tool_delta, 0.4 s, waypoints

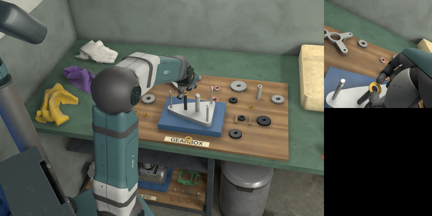R 29 801 956, -15 98 10, 61 1 79, 10, tips 17 27 107, 18 61 108, 6 44 68. Base. Camera 930, -5 67 74, 100 7 0

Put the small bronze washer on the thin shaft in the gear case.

R499500505500500501497t500502499i500497498m500500498 B500500500
